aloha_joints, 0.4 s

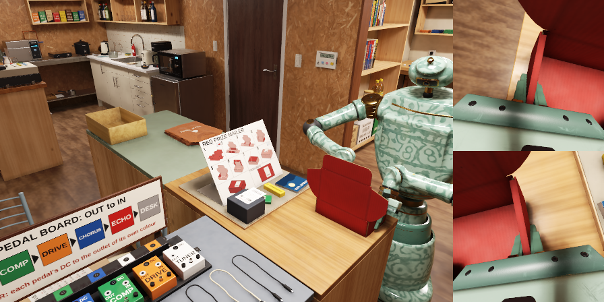R joints 75 37 -88 112 65 -91 102, 525 -126 24, 50 5 -86, 8 -100 -1, 9. L joints 71 28 -84 110 67 -108 120, 513 94 25, 51 5 -86, 10 -100 0, 10. Torso joints 287. Base. Camera 1557 582 814, -53 -74 -42, -81 59 -2
[1.233, 0.490, -1.466, 1.919, 1.175, -1.884, 2.098, 0.09, 1.311, 0.644, -1.538, 1.946, 1.129, -1.580, 1.784, 0.08, 0.287, 0.000, 0.000, 0.000]

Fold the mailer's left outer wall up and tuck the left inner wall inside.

[1.254, 0.429, -1.519, 1.870, 1.240, -2.065, 2.154, 0.42, 1.324, 0.597, -1.585, 1.932, 1.123, -1.734, 1.828, 0.45, 0.286, 0.000, 0.000, 0.000]
